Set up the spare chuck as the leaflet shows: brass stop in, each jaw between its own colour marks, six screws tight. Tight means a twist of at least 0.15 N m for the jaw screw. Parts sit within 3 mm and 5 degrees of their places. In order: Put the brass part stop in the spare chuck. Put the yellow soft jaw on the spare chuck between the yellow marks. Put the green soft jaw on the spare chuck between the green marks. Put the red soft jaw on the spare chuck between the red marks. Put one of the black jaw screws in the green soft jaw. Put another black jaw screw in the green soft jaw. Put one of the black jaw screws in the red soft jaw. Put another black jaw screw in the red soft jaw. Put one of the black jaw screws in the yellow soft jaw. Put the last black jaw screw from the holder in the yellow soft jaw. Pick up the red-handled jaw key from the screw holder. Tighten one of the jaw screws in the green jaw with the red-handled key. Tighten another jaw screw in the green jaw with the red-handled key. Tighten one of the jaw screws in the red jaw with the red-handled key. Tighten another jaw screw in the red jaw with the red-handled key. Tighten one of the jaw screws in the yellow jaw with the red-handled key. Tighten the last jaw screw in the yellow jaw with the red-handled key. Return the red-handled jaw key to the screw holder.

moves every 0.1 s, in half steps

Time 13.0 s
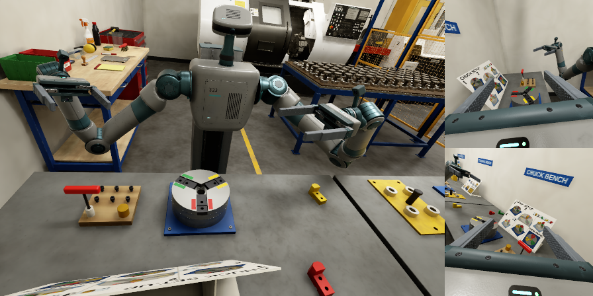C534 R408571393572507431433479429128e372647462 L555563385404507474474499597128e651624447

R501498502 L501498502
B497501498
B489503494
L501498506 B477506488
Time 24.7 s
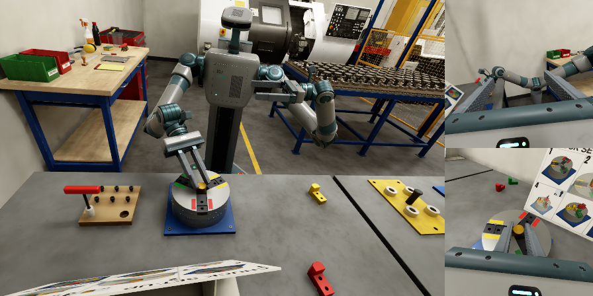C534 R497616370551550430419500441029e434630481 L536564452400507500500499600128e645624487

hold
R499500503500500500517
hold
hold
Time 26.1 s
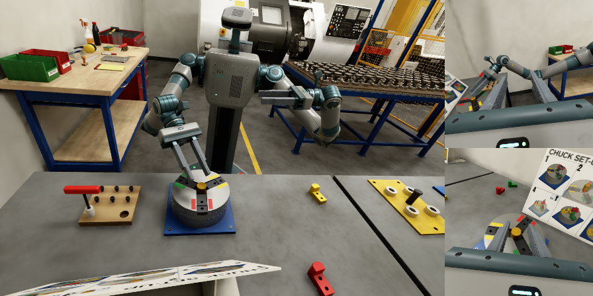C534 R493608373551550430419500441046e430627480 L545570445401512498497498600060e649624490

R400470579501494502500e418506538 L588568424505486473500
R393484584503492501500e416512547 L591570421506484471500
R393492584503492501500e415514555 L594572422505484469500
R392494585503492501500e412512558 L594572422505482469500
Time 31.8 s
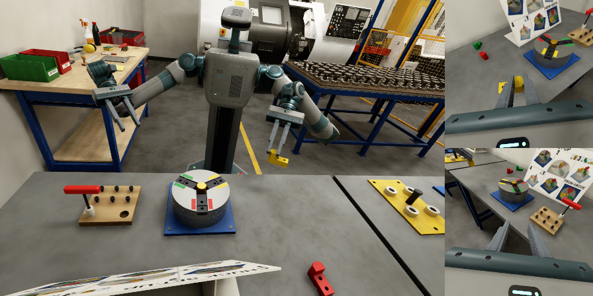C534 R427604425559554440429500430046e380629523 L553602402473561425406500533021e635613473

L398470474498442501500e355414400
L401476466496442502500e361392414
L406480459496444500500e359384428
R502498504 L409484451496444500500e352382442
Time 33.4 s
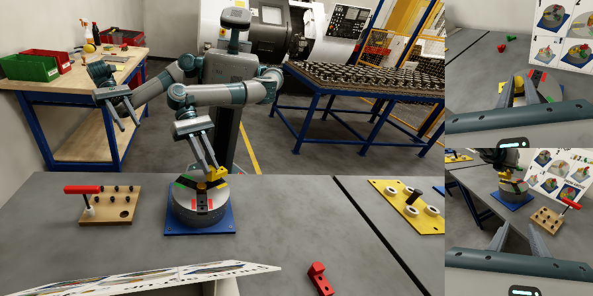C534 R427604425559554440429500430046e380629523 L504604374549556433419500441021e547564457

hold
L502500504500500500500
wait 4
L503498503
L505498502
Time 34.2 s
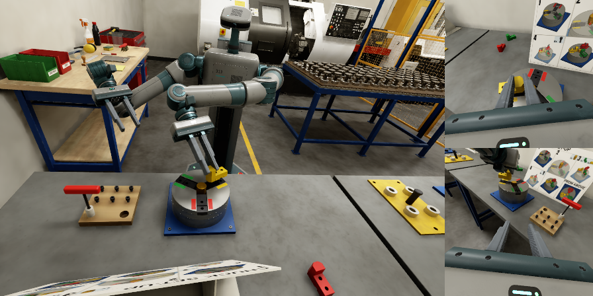C534 R427604425559554440429500430046e380629523 L504605374549556433419500441021e547565457

hold
hold
hold
L503500503
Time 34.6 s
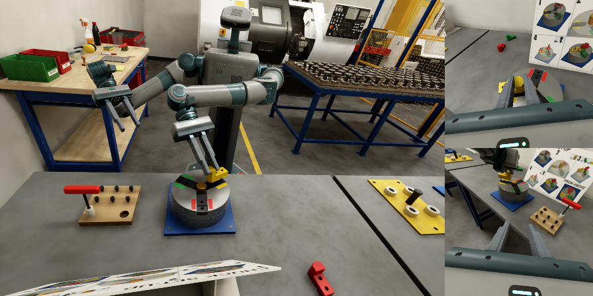C534 R427604425559554440429500430046e380629523 L504605374549556433419500441021e548565457

L503506503
L505516502
L505520502
L505522502
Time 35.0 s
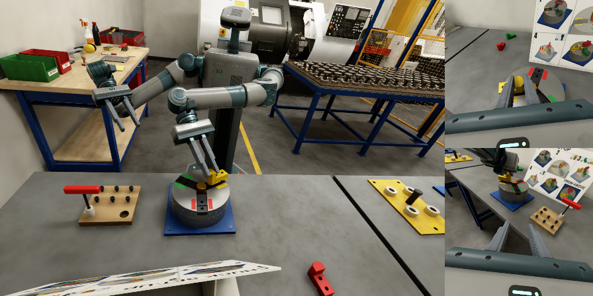C534 R427604425559554440429500430046e380629523 L504608374549556433419500441021e548566457

L503518503
L502514504
L501508506
L499502507501500502500
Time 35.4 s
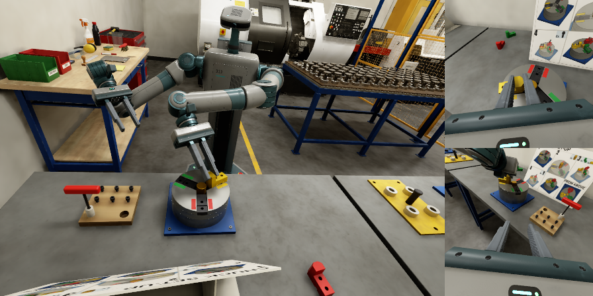C534 R427604425559554440429500430046e380629523 L504611374549556433419500441021e548568457

L502502504510500507500
L504504500517500512500
L506504499517500512500
L506504499
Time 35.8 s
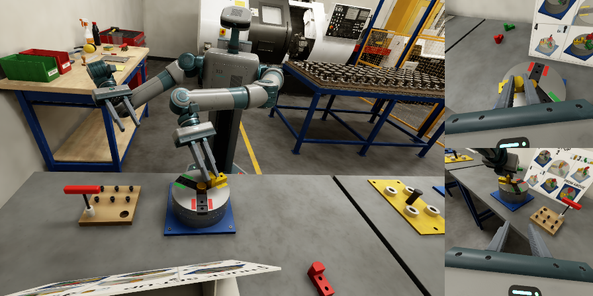C534 R427604425559554440429500430046e380629523 L504612374545564438419500441021e549568457

hold
hold
hold
hold
L503502501500500500515
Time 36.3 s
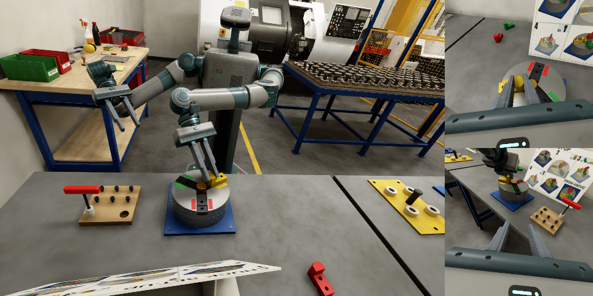C534 R427604425559554440429500430046e380629523 L504612374545564438419500441021e549568456

L503502501500500500511
hold
L503496503
hold
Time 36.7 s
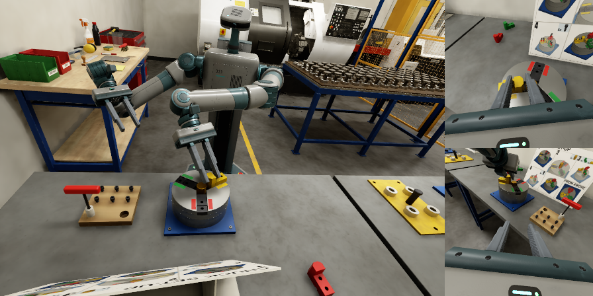C534 R427604425559554440429500430046e380629523 L505613374545564438419500441032e549568456

hold
hold
hold
L503476503
L506452499501502502500
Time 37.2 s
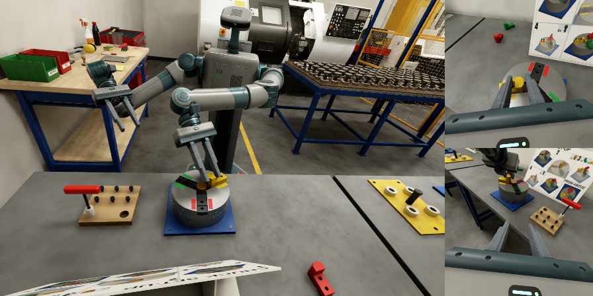C534 R427604425559554440429500430046e380629523 L505611374545564438419500441032e549568456

L522434486501514502500
L544434467502528504500
L570452446503542505500
L584474435503552505500
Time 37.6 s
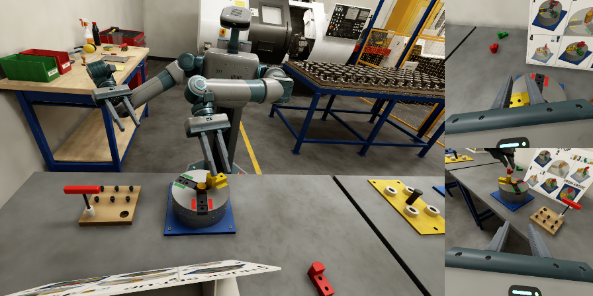C534 R427604425559554440429500430046e380629523 L512601367533566432410499455032e562561454

L590492428500556504500
L589500430497556503500
L579504437497550503500
L569502449495544504500
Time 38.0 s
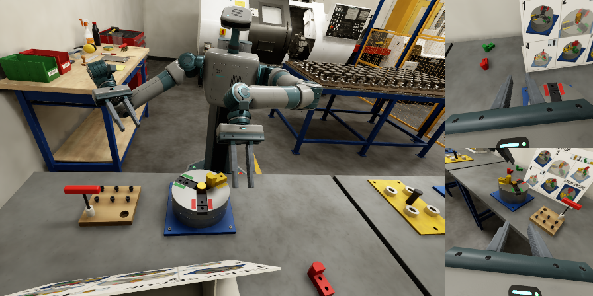C534 R427604425559554440429500430046e380629523 L526601355509566425401497486032e589563453

L554502460496530502500
L540502473496518502500
L524500485
hold
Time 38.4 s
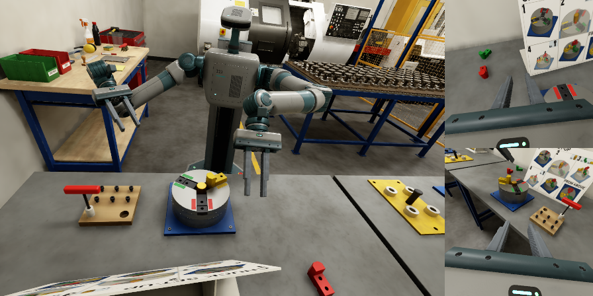C534 R427604425559554440429500430046e380629523 L533602350500565424400496497032e600565454

hold
hold
hold
B506503500
B515508500
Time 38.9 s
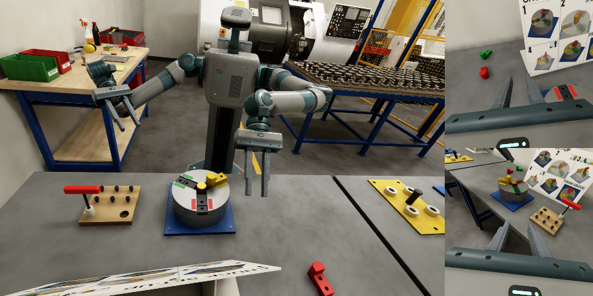C534 R427604424559554440429500430046e380629522 L533601349500564423400496497032e601565453

B527513499
B536518499
B544522499
B548524499
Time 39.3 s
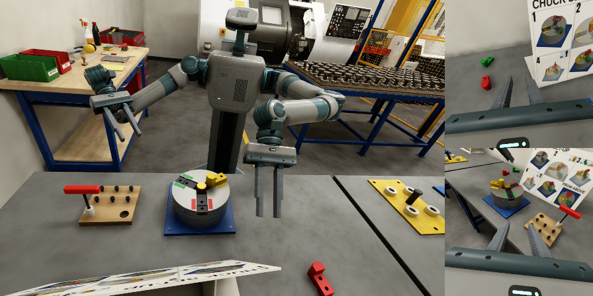C534 R433604407559554440428500430046e386629508 L539602332500565424400496497032e606566438

B550525499
B548524499
B545523499
B539519500
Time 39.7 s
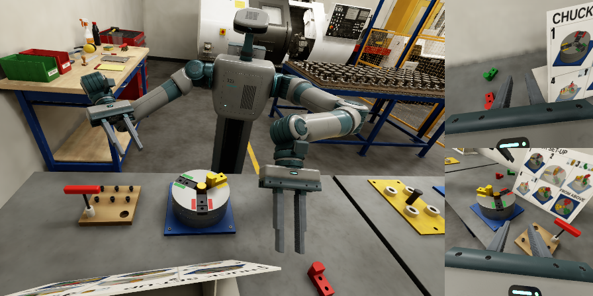C534 R441604386559554440428500430046e394629487 L547602311500565424400496497032e614565417

B530515500
B520510500
hold
hold
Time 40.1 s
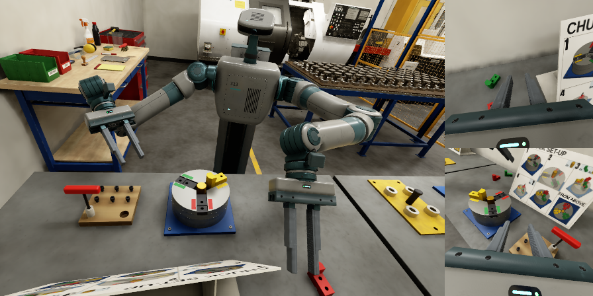C534 R444604379559554440428500430046e397629478 L550602303500565424400496497032e618565407

hold
hold
hold
hold
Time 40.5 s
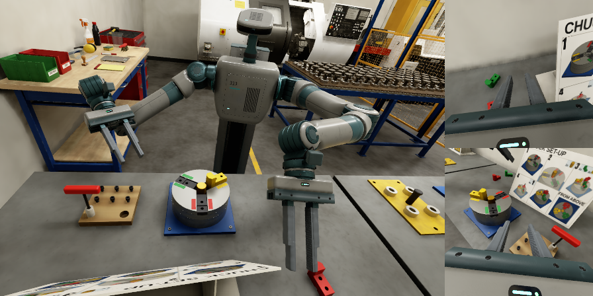C534 R443604380559554440428500430046e397629478 L549602304500565424400496497032e617565408

hold
hold
hold
hold
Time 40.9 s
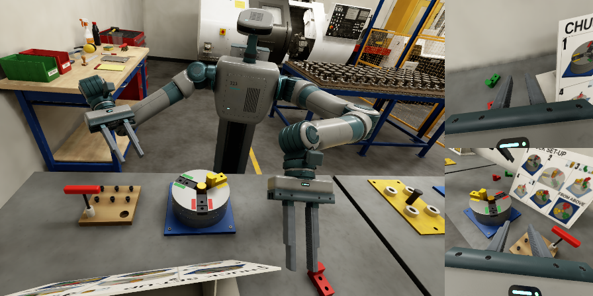C534 R443604379559554440428500430046e397629478 L549602304500564424400496497032e617565407

hold
L519506489498504501528
L537514476498512501500
L564526457494526501500
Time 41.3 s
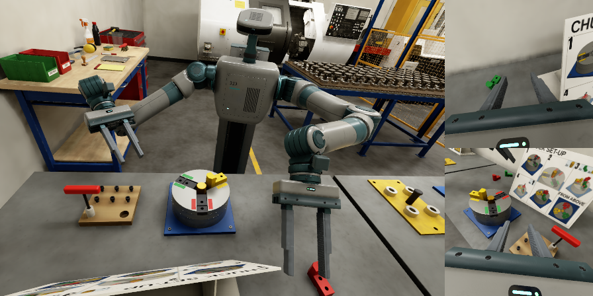C534 R443604379559554440428500430046e397629478 L553603301497564423400496501060e619566408

L579534446492540502500
L590540437487548501500
L592540436486550502500
L582538443484546503500
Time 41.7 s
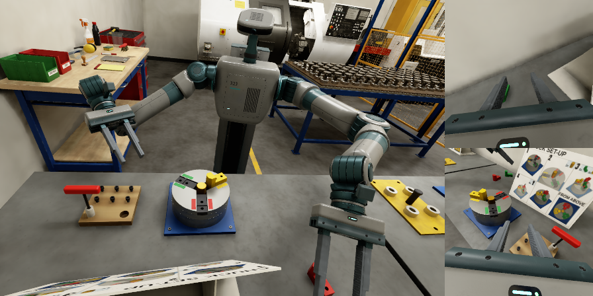C534 R444604379559554440428500430046e397629478 L565610292478560423403496525060e633574411

L572536451484542503500e532548512
L562538458484536503500e511548504
L554542464483530501500
L542548472486524502500
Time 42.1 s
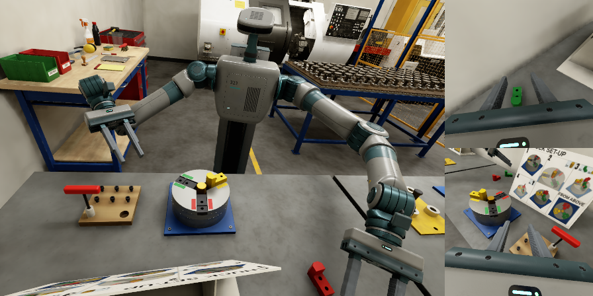C534 R443604379559554440428500430046e397629478 L577618283458552426412499548060e637582413

L527546483
L515536493496508500500
hold
L500506504
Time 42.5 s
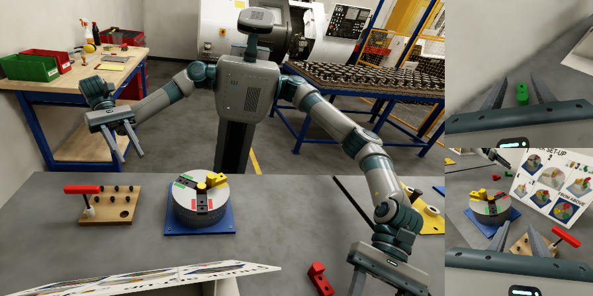C534 R444604379559554440428500430046e397629478 L580624281454550427415500553060e635589413

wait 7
L500496504
hold
hold
hold
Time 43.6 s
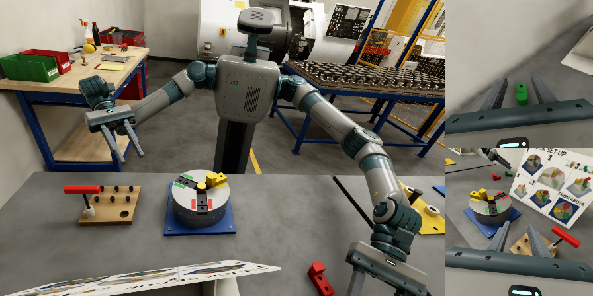C534 R444604379559554440428500430046e397629478 L579624281455550427415500553060e635589413

L500516504
L498536505498502501500
L498554505
L500554504
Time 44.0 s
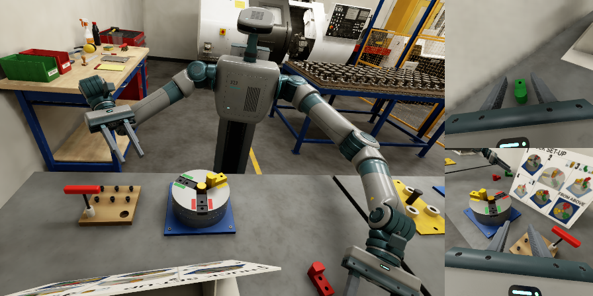C534 R444604379559554440428500430046e397629478 L579630281454550427415500553060e635592413

L500544504
L500532504
L502518504
L502508504
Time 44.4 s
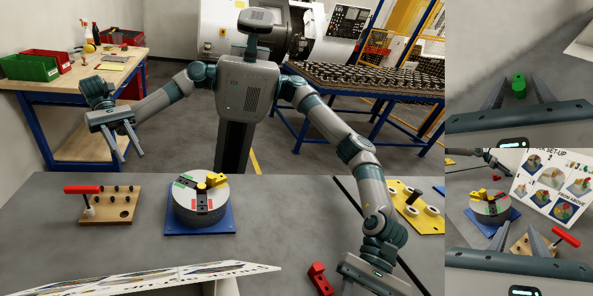C534 R444604379559554440428500430046e397629478 L579636281454550427415500553060e634596413

hold
hold
hold
L502496504500500500460
L502496504500500500460
